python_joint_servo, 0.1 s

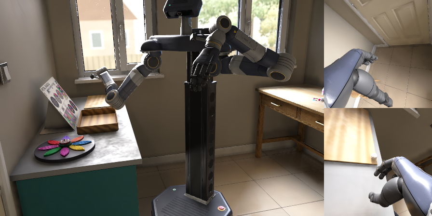R joints 37 49 66 95 -72 -83 46, 44 -633 86, 3 -6 -100, -95 -30 -1, 42, tips 15 18 124, 24 75 125, 6 75 125, -10 40 67, -22 39 60. L joints 79 95 -47 116 90 -97 37, 395 297 343, 0 0 -100, -100 0 0, 96, tips 15 12 123, 21 -106 124, 4 -106 125, -13 -107 122, -28 -104 102. Torso joints 555. Base. Camera 1259 787 547, -75 -59 -28, -61 79 -4
right.servo_j([0.643, 0.859, 1.157, 1.654, -1.258, -1.450, 0.807])
right.gripper.move(0.042)
right.move_thumb(0.015, 0.018, 0.124)
right.move_index(0.024, 0.075, 0.125)
right.move_middle(0.006, 0.075, 0.125)
right.move_ring(-0.010, 0.040, 0.067)
right.move_little(-0.022, 0.039, 0.060)
left.servo_j([1.387, 1.651, -0.823, 2.022, 1.579, -1.692, 0.645])
left.gripper.move(0.096)
left.move_thumb(0.015, 0.012, 0.123)
left.move_index(0.021, -0.106, 0.124)
left.move_middle(0.004, -0.106, 0.125)
left.move_ring(-0.013, -0.107, 0.122)
left.move_little(-0.028, -0.104, 0.102)
torso.move(0.555)
base.move(0.000, 0.000, 0.000)

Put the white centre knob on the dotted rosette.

right.servo_j([0.850, 0.927, 1.140, 1.472, -1.320, -1.395, 0.868])
right.move_middle(0.006, 0.074, 0.125)
right.move_little(-0.021, 0.039, 0.059)
left.servo_j([1.386, 1.650, -0.825, 2.024, 1.578, -1.691, 0.645])
